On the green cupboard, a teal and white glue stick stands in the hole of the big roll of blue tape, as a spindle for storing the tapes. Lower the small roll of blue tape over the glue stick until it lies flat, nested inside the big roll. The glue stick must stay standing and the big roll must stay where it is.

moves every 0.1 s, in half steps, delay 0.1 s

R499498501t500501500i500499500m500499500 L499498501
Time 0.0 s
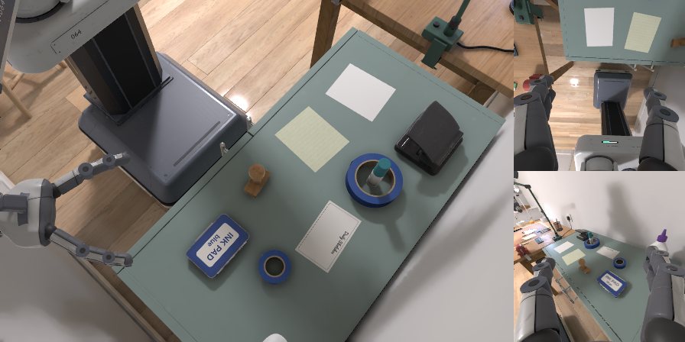C567 R449637295596525513510511401126t500425646i512574647m488574647e390621312 L537623402500600500434500425126t500575645i512426647m488426647e519572416

R507500501500502503500t500509500i500491500m500491500
R520506499500508506500t500512500i500488500m500488500
R541512499499514513500t500511500i500489500m500489500
R561522498500522521500t500508499i500490499m500490499
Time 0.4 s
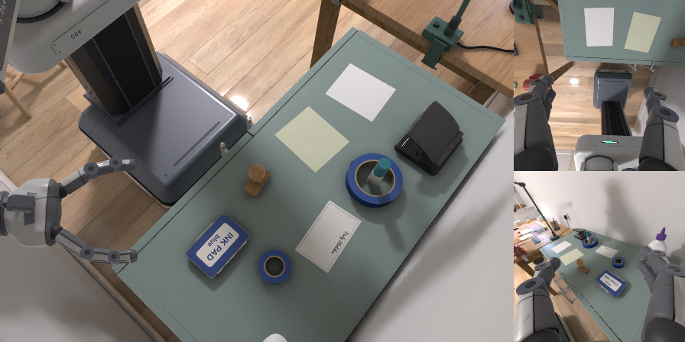C567 R453639294595529508505512401108t500436646i512562647m488562647e393620315 L536623402500600500434500425126t500575645i512426647m488426647e519572416

R576526496501526525500t500506500i500489500m500489500
R580530494500528527500t500506500i500490500m500490500
R582530496500530527500t500506500i500495500m500495500
R582530496500530527500t500507500i500496500m500496500
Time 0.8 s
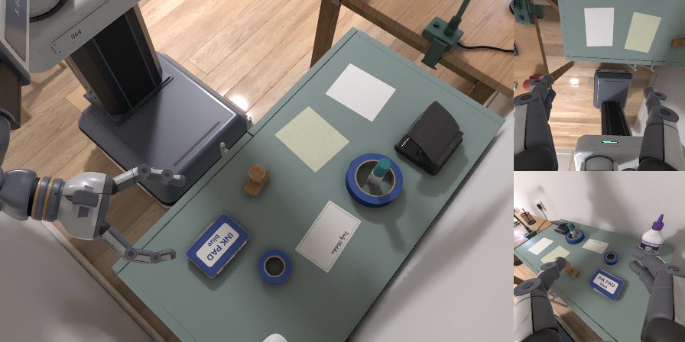C567 R469646293588547491484511402090t500444646i512551647m488551647e409617323 L536623402500600500434500425126t500575645i512426647m488426647e519572416

R580530494500530527500t500501500i500497500m500497500
R579534493500530527500t500513501i500486500m500486500
R577538492500528527500t500503500i500499500m500499500
R575542492502528528500t500509500i500495500m500495500
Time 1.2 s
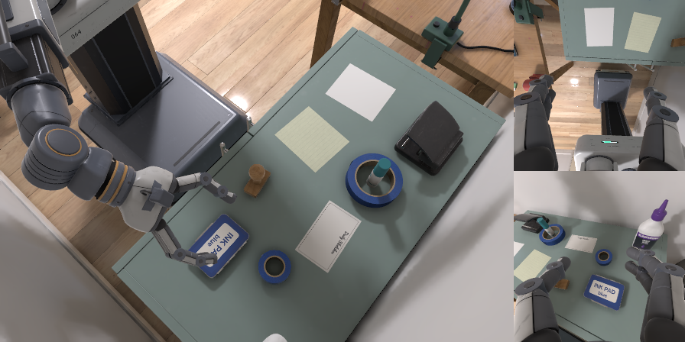C567 R485654291574562474463506407073t500453646i512543647m488543647e429616329 L536623402500600500434500425126t500575645i512426647m488426647e519572416

R570548488503528527500t500497499i500506500m500506500
R566554487501530525500
R559560486500530527500
R554564484500528527500
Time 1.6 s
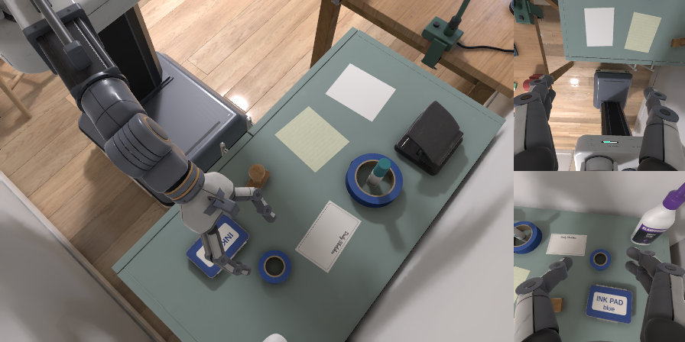C567 R497664288557574463446499416079t500451646i512547647m488547647e445618331 L537623402500600500434500425126t500575645i512426647m488426647e519572416

R543566482500524521500
R533564481501516514500
R521554486500508508500
R512536489
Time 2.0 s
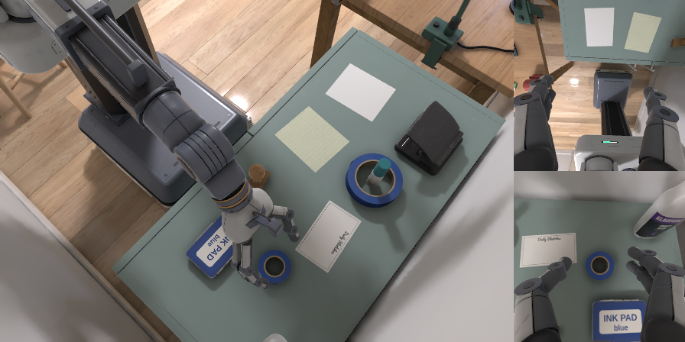C567 R506679283539581456435490424081t500450646i512548647m488548647e465627329 L537623402500600500434500425126t500575645i512426647m488426647e519572416

R504518496
hold
hold
hold
hold
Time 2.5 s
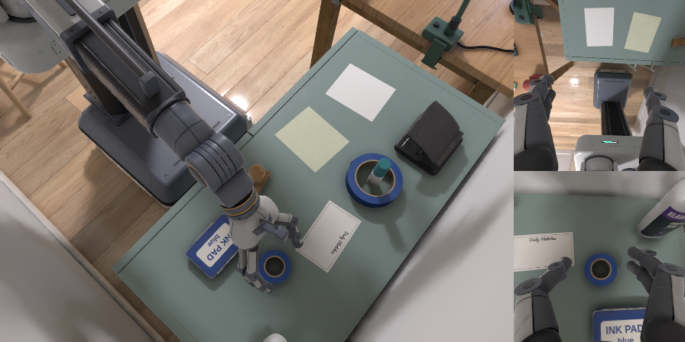C567 R506681283539581456435490425081t500450646i512548647m488548647e466629329 L537623402500600500434500425126t500575645i512426647m488426647e519572416

hold
hold
R497494500
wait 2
R497498503
R496506502
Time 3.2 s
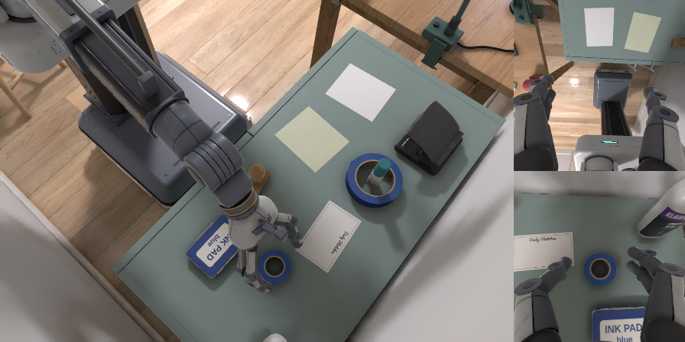C567 R506681282539581456435490425081t500450646i512548647m488548647e466629329 L537623402500600500434500425126t500575645i512426647m488426647e519572416

R492518500
R490532499
R492538500
R494530500
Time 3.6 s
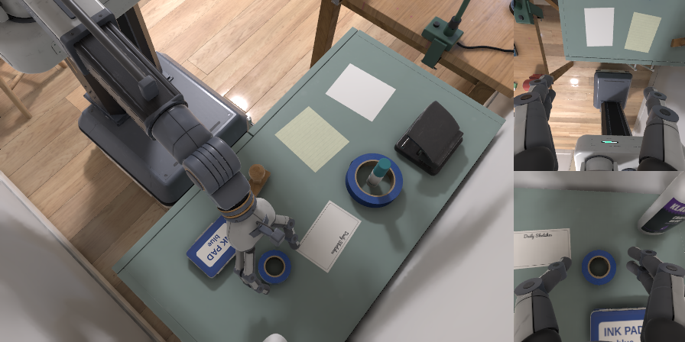C567 R505686282539581456435490425081t500450646i512548647m488548647e465634328 L537623402500600500434500425126t500575645i512426647m488426647e519572416

R496520502
R499508501
hold
hold
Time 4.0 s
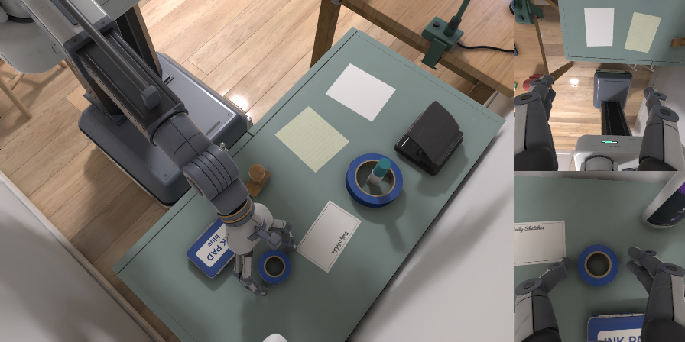C567 R504690282539581456435490425081t500450646i512548647m488548647e464637328 L537623402500600500434500425126t500575645i512426647m488426647e519572416

hold
Rt500513500m500488500
hold
Rt500510500
hold
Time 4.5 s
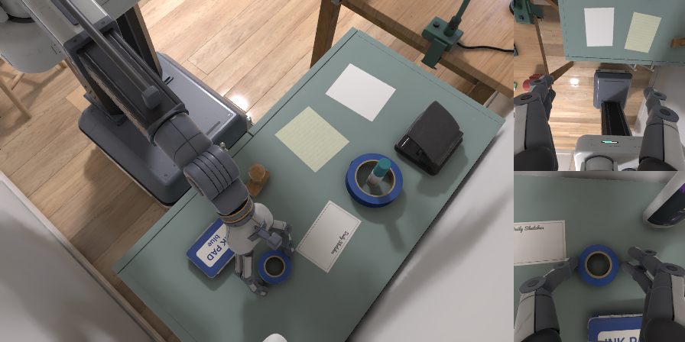C567 R504690282539581456435490425065t500462646i512548647m488538647e464637328 L537623402500600500434500425126t500575645i512426647m488426647e519572416

hold
Rt500502499m500497499
Rt500503499m500495499
Rt500504499m500494498
Rt500505500m500494499
Rm500494499
Rt500505500
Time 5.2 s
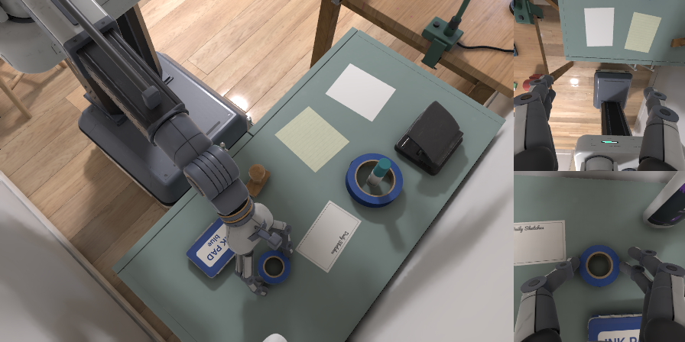C567 R504690282539581456435490425063t500463645i512548647m488536646e464637328 L537623402500600500434500425126t500575645i512426647m488426647e519572416

Rm500493500
R499494501
R502486504
R505474507
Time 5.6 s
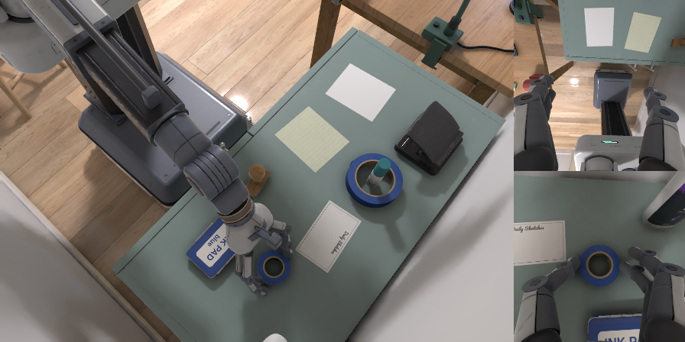C567 R505690283539581456435490425062t500463646i512548647m488537647e465636329 L537623402500600500434500425126t500575645i512426647m488426647e519572416

R510452509
R515432513500498500500
R522414523500492500500
R531406531499486499500
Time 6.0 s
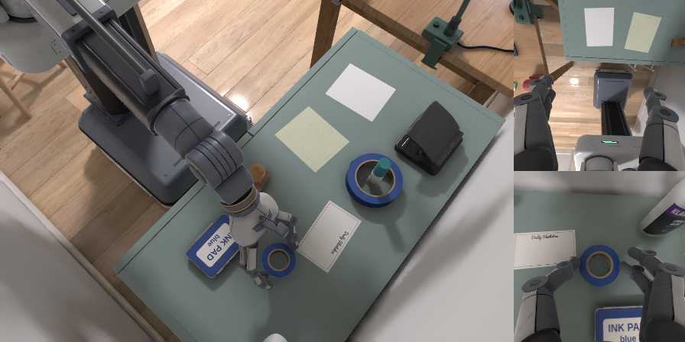C567 R507680285539581456436490424062t500463646i512548647m488537647e466630330 L537623402500600500434500425126t500575645i512426647m488426647e519572416

R546410541499484499500
R559424551500484500500
R570446560500484500500
R577464567500484500500
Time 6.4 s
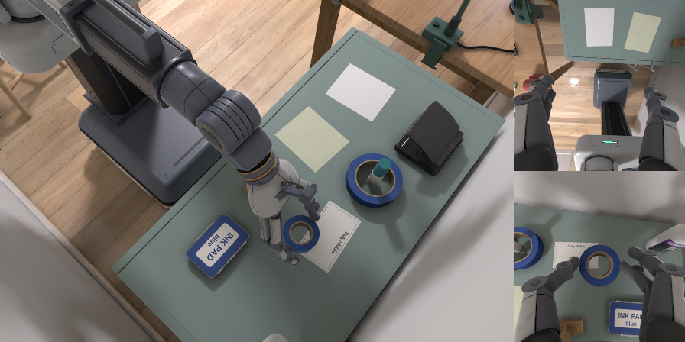C567 R519662295545581461446490417062t500463646i512548647m488537647e474614336 L537623402500600500434500425126t500575645i512426647m488426647e519572416

R580482572500484500500
R583492572500484500500
R583500572501484499500
R582502571501486499500
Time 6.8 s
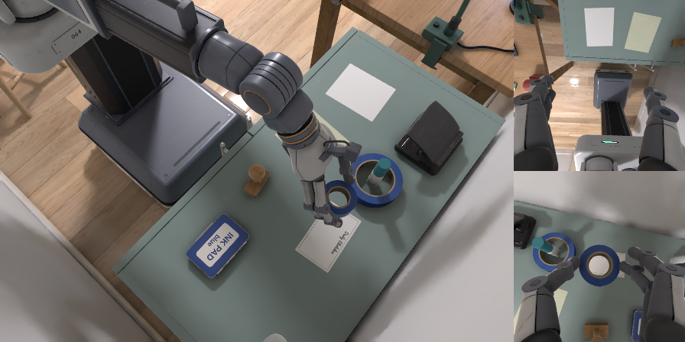C567 R536661310548581466455490411062t500463646i512548647m488537647e487612345 L537623402500600500434500425126t500575645i512426647m488426647e519572416

R577500569501486499500
R573498565499486499500
R561498555499488499500
R548498543500492500500
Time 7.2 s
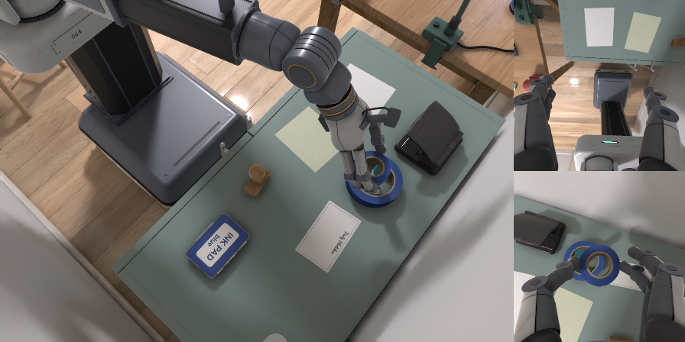C567 R552661323552581471464490407062t500463646i512548647m488537647e498613354 L537623402500600500434500425126t500575645i512426647m488426647e519572416

R530498530
R518498519
R506498508
hold
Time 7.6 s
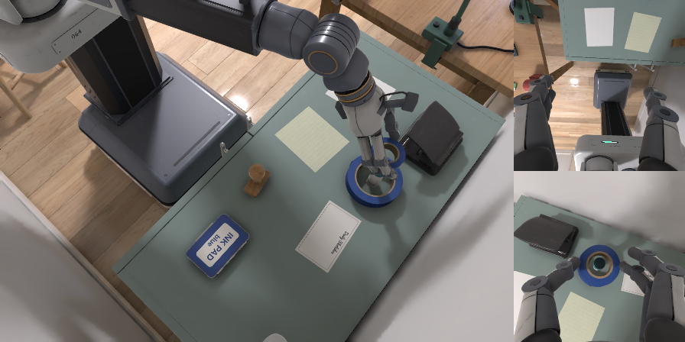C567 R556661327552581472465490407062t500463646i512548647m488537647e503613356 L537623402500600500434500425126t500575645i512426647m488426647e519572416

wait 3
R500502497
R503510494
R503520494
R500530497
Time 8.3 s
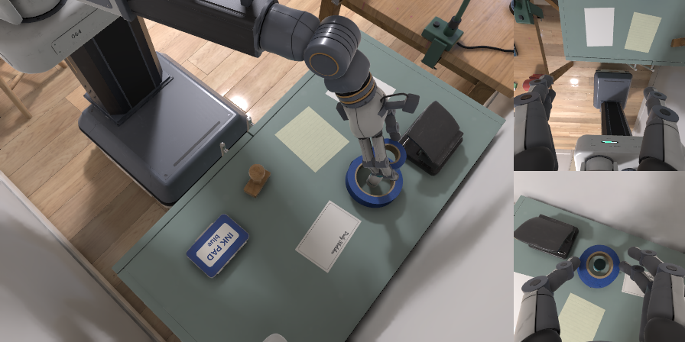C567 R557663326552581472465490407062t500463646i512548647m488537647e503615356 L537623402500600500434500425126t500575645i512426647m488426647e519572416

R499540499
R499550499
R499558501
R499560501
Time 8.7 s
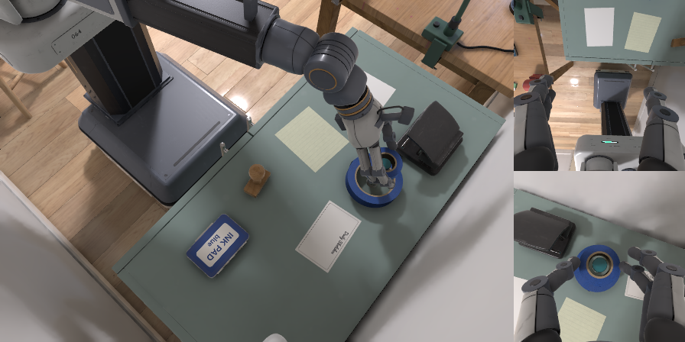C567 R557673326552581472465490407062t500463646i512548647m488537647e504624355 L537623402500600500434500425126t500575645i512426647m488426647e519572416

R499554501
R497544500
R497530500
R497518500
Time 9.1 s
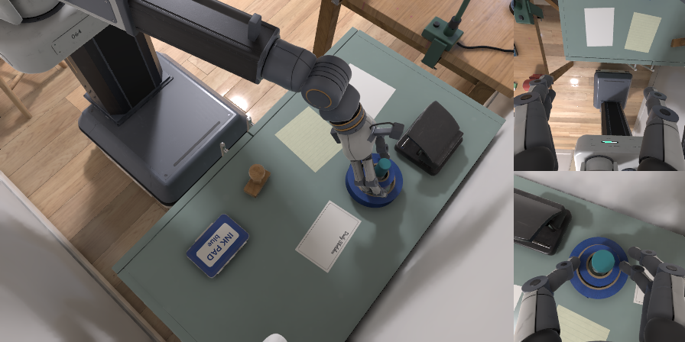C567 R557684326552581472465490407062t500463646i512548647m488537647e504632355 L537623402500600500434500425126t500575645i512426647m488426647e519572416

R499506501
hold
hold
hold
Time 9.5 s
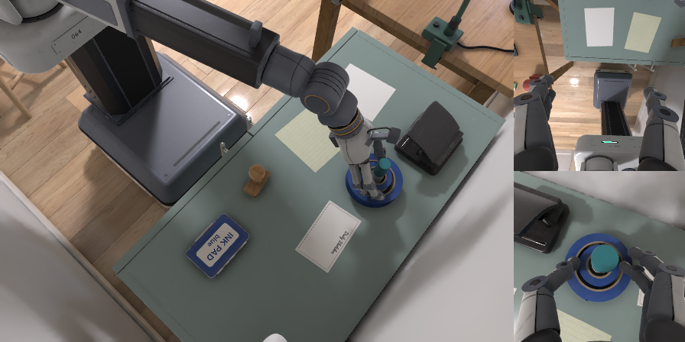C567 R557686326552581472465490407062t500463646i512548647m488537647e504633355 L537623402500600500434500425126t500575645i512426647m488426647e519572416

Rt500497500m500503500
Rt500495500m500505500
Rt500495500m500505500
Rt500498500m500503500
Rt500501500m500499500
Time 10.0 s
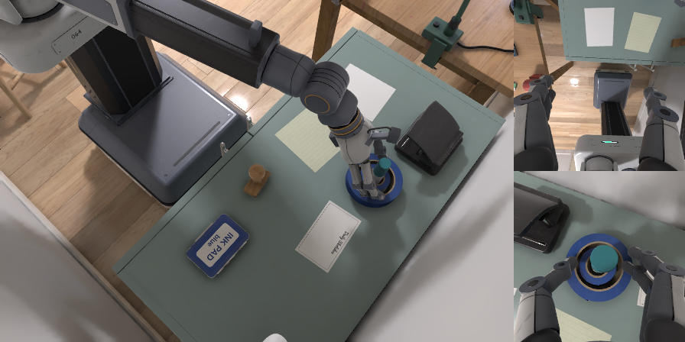C567 R557686326552581472465490407069t500459646i512548647m488541647e504633355 L537623402500600500434500425126t500575645i512426647m488426647e519572416

Rt500502500
Rt500502500
hold
Rt500501500
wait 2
R499484501t500488500i500501500m500510500
R496468502t500480500i500510500m500519500
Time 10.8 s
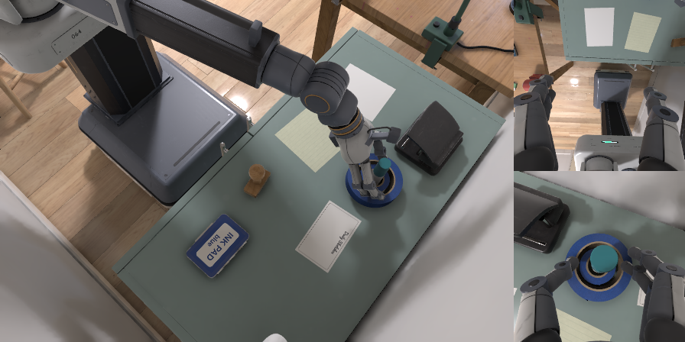C567 R557685326552581472465490407066t500461646i512548647m488540647e504632355 L537623402500600500434500425126t500575645i512426647m488426647e519572416

R490442505t500474500i500518500m500525500
R484420509t500483500i500517499m500520499
R468404517t500487499
R453404525
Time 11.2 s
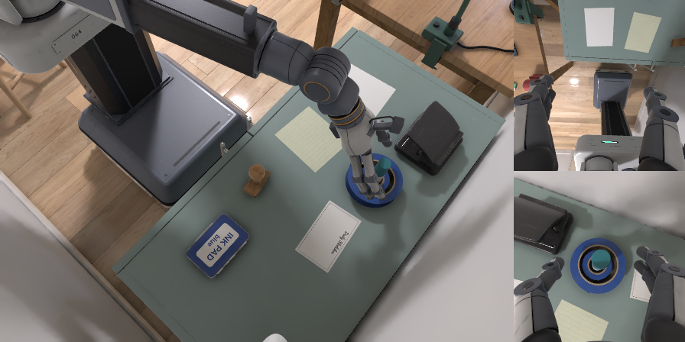C567 R555673327552581472465490407113t500435646i512565647m488565647e500620357 L537623402500600500434500425126t500575645i512426647m488426647e519572416

R442416531i500502500
R442430531t500499500
R456450525
R473468516t500501500
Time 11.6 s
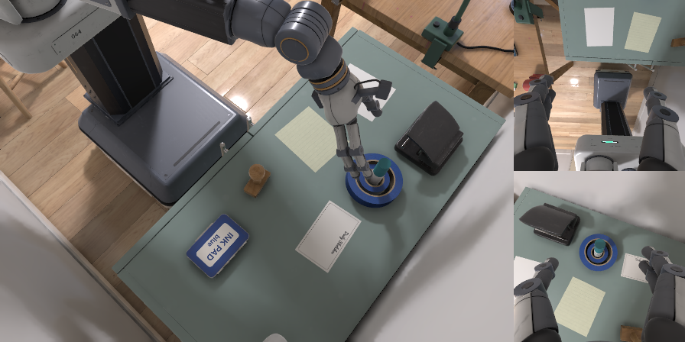C567 R545658332552581472465490407121t500430645i512568646m488568646e492610362 L537623402500600500434500425126t500575645i512426647m488426647e519572416

R488484508
R495492503
hold
hold
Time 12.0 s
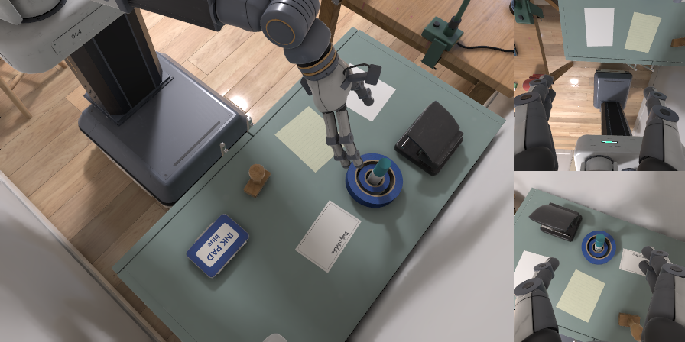C567 R542654334552581472465490407120t500431645i512568647m488568646e488607364 L537623402500600500434500425126t500575645i512426647m488426647e519572416

hold
hold
hold
hold
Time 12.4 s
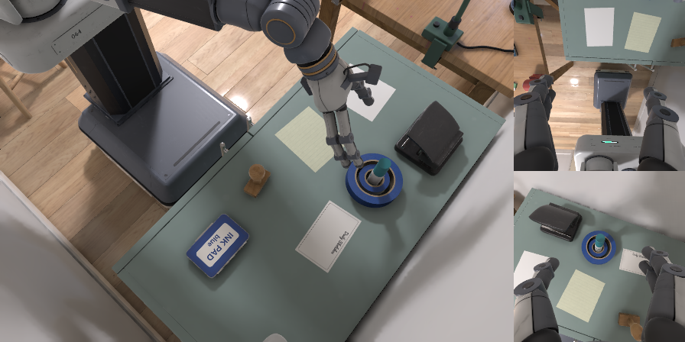C567 R542654334552581472465490407120t500431645i512568647m488568646e488607364 L537623402500600500434500425126t500575645i512426647m488426647e519572416

hold
hold
hold
hold
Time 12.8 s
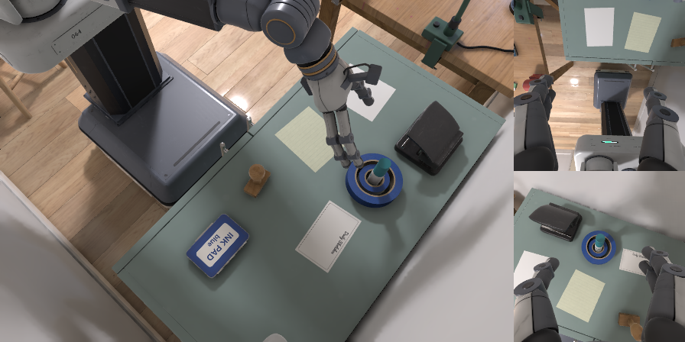C567 R542654334552581472465490407120t500431645i512568647m488568646e488607364 L537623402500600500434500425126t500575645i512426647m488426647e519572416

done
